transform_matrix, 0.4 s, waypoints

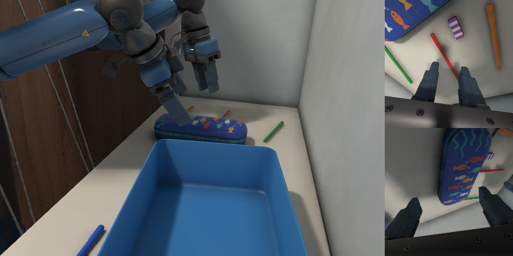R 428 -87 114, 42 42 -80, -20 91 37, 94. L 475 121 101, 25 9 -96, -63 77 -9, 34. Base. Camera 506 -757 317, -7 93 -36, 99 9 4
right matrix: -0.883 -0.203 0.422 0.428 -0.006 0.905 0.425 -0.087 -0.468 0.373 -0.801 0.114; gripper: 0.094
left matrix: -0.735 -0.628 0.255 0.475 -0.629 0.772 0.090 0.121 -0.253 -0.094 -0.963 0.101; gripper: 0.034
base: 0.000 0.000 0.000

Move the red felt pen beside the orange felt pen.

right matrix: -0.883 -0.204 0.422 0.428 -0.006 0.905 0.425 -0.087 -0.468 0.373 -0.801 0.114
left matrix: -0.327 -0.928 0.181 0.489 -0.922 0.355 0.154 0.091 -0.207 -0.116 -0.971 0.079
